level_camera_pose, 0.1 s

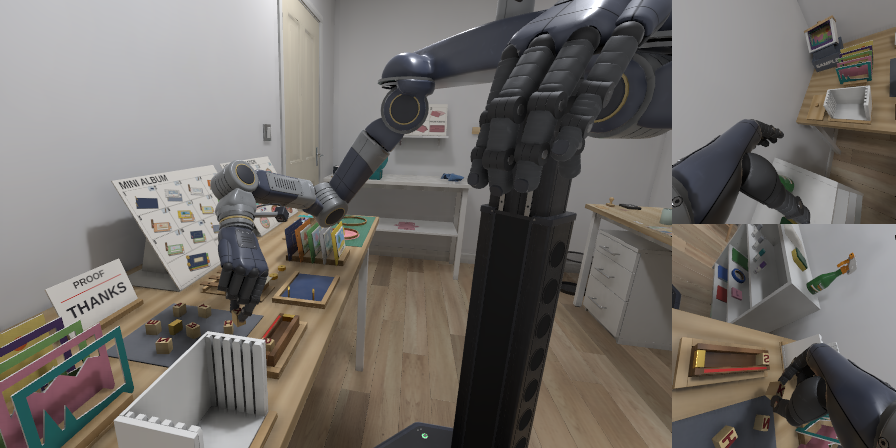R -161 297 523, -25 95 -20, 61 0 -79, 8, tips 16 30 124, 16 61 125, 7 45 63, -10 43 56, -22 42 50. L 152 25 264, 0 100 0, 84 0 55, 96, tips 15 12 123, 21 -106 124, 4 -106 125, -13 -107 122, -28 -104 102. Base. Camera 384, 0 26 97, 100 -2 0
R460574381475595480561500421008t500500500i500500500m500500500r500500500l500500500 L538506316500600500584500555096t500500500i500500500m500500500r500500500l500500500 B500500500

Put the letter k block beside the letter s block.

R465574380481595475578500438000t502517495i502484494r500499500
